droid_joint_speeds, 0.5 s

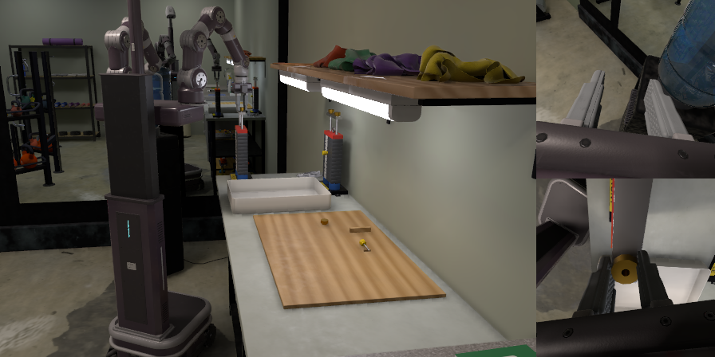R joints 16 6 32 105 0 38 120, 379 -280 389, -1 0 -100, 70 -71 -1, 27. L joints 7 -1 53 86 95 -55 130, 460 422 487, 23 85 -48, 96 -27 -2, 46. Torso joints 972. Base. Camera -1770 -1242 662, 90 34 -26, 36 -93 0

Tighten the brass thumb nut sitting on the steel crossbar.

[0.00, -0.02, 0.00, 0.01, 0.00, -0.01, 1.34, 0.74, 0.00, 0.00, 0.00, 0.00, 0.00, 0.00, 0.00, 0.51, 0.000, 0.000, 0.000, 0.000]
